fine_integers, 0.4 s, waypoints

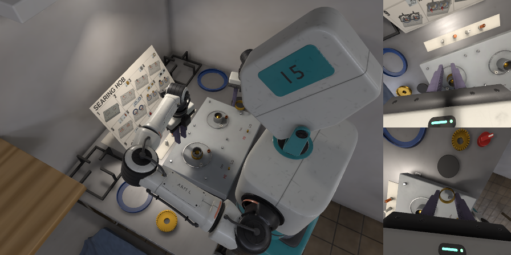R 356 -316 98, 0 0 -100, -94 -33 0, 47. L 452 1 124, -1 0 -100, -5 -100 0, 24. Base. Camera 53 452 1032, 35 -46 -81, -80 -60 -1
35631,-31591,9759,25628,-18149,9,4701,45250,59,12438,-31381,809,119,2421,0,0,0

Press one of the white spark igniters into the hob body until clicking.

39431,-23524,12176,25294,-18696,-57,3711,52193,728,7245,-31407,1443,-35,2421,-17,1,0
